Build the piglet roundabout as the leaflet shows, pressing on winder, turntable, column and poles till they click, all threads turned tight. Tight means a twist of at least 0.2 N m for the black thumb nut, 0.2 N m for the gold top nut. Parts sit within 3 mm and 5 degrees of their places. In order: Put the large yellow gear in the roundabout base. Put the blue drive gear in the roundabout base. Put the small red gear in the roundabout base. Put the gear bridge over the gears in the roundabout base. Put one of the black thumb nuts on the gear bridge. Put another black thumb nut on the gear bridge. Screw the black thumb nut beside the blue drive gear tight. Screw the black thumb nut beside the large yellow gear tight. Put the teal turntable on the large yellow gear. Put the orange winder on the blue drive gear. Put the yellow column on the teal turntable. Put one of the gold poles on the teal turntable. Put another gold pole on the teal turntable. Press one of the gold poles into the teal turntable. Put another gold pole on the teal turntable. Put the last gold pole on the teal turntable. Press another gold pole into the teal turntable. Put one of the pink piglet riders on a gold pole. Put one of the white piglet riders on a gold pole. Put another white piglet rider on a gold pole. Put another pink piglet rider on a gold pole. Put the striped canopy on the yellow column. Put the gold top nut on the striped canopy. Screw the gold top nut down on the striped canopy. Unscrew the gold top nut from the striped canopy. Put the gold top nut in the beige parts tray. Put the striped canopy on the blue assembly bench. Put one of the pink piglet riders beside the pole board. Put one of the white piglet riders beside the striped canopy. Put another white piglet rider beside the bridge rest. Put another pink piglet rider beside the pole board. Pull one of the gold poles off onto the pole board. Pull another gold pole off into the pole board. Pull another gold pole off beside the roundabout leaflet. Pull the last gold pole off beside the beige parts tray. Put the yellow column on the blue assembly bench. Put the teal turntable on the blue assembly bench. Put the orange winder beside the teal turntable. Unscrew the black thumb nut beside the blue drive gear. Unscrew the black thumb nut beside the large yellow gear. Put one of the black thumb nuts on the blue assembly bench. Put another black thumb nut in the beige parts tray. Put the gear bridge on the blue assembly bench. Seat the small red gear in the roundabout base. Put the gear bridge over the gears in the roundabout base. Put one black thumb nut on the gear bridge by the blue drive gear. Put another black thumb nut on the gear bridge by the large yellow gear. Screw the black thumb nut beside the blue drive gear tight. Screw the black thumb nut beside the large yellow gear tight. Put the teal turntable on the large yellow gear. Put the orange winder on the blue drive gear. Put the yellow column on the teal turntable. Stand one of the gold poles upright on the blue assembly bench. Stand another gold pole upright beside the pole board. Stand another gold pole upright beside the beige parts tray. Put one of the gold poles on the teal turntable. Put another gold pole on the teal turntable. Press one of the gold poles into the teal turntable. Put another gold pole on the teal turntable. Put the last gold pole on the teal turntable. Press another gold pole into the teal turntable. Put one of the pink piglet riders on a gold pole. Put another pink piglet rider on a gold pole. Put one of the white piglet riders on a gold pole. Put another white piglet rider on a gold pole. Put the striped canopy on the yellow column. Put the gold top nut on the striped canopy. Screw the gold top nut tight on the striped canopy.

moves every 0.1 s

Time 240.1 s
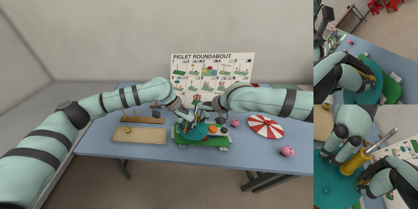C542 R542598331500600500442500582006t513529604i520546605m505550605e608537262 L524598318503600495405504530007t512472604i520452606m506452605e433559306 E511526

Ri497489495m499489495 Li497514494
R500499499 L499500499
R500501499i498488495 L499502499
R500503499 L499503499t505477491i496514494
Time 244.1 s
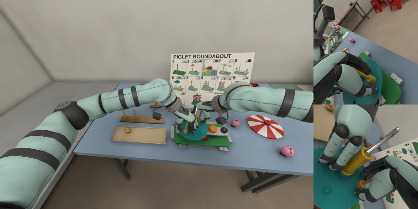C542 R542598332500600500439500579027t513519604i520559605m505558605e608538263 L525598317503600495403505526028t512481605i520440605m506440605e432559305 E511526

R500478499 L499476500
R500467499 L499466500e502479502
R499462499 L498460500
R501460497500502500500 L492463504500498500500
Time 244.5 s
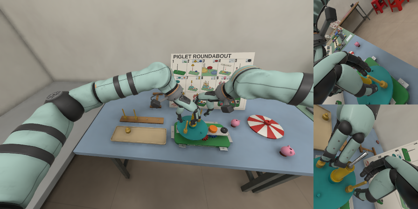C542 R542584332500600500439500579027t513519604i520558605m505558605e608533261 L524583318503600495403505525028t512481605i520440605m506440605e432550306 E511526

R506463495500505500500 L482474510500494500500
R512468492499509500500 L471487515501490501500
R519474489499513500500 L462499519501486501500
R523478486500516500500 L457505522500484501500
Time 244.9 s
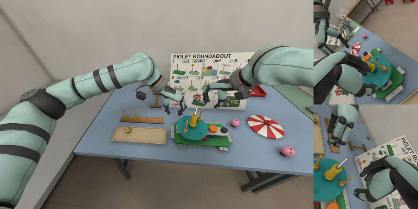C542 R549571328500600500453500588027t513519604i520558605m505558605e611525255 L510579326503600496400504508028t512481605i520440605m506440605e421546304 E511526

R524479485500517499500 L455507522501484502500
R524479485500516499500e508485479 L455508522501484502500
R523480485500516500500 L456508522501484501500
R524480486499517500500 L456507522501484501500
